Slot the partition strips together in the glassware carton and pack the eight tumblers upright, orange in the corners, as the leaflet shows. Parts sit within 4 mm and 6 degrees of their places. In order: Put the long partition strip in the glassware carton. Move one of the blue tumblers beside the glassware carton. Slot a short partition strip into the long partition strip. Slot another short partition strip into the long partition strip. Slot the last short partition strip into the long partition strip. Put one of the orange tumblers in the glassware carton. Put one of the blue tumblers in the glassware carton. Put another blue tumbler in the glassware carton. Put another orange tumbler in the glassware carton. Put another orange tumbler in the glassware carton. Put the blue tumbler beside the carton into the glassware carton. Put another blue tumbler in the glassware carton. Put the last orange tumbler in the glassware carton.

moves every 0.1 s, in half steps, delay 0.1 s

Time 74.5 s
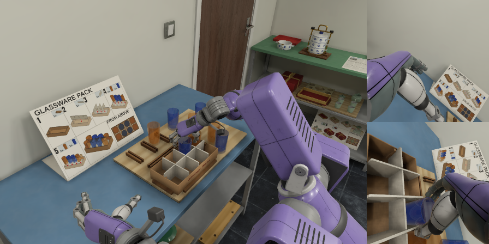C534 R507673473492593537402500480070t515504624i523589625m506589626r490540565e596643499 L462623356494533594600505505096t515512623i521394624m504394625r487393622e517673281

R490440544
R484452572
R480472594
R478490604498500500500
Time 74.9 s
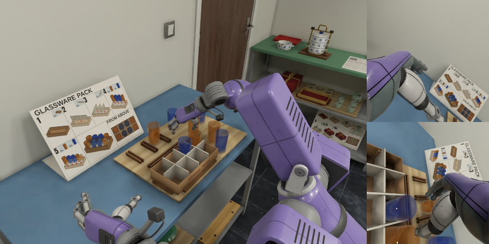C534 R504661484492593537402500480069t515505624i523589625m506589626r490540566e597639499 L462623355494533594600505505096t515512623i521394624m504394625r487393622e517673281

R478500604
R478506602
R478510602
R476510600e476502496
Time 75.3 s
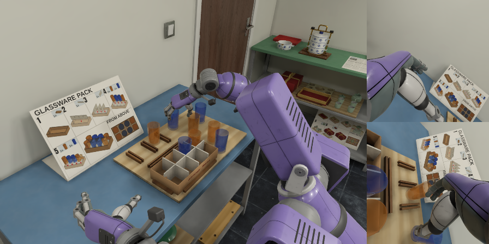C534 R500661507493593535402500480069t515505624i523589625m506589626r490540566e594641499 L462623356494533594600505505096t515512623i521394624m504394625r487393622e517673281

R476514600500500500500e466498492
R480516590
R486520568
R490516542
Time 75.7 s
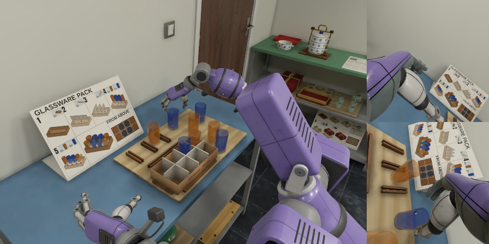C534 R496664526493594535402500480069t515505624i523589625m506589626r490540566e589641497 L462623356494533594600505505096t515512623i521394624m504394625r487393622e517673281

hold
R498502504
hold
hold
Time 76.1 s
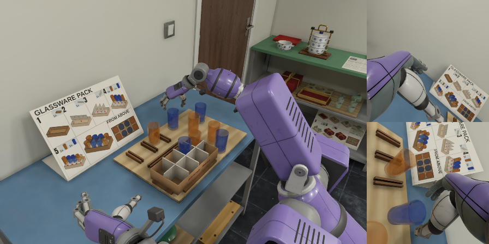C534 R494666532493593535402500480069t515505624i523589625m506589626r490540566e586642496 L462623356494533594600505505096t515512623i521394624m504394625r487393622e517673281

R498524500t500505500i500495500m500495500
R498546500
R498548502t500505500i500495500m500495500
R498532502t500505500i500495500m500495500
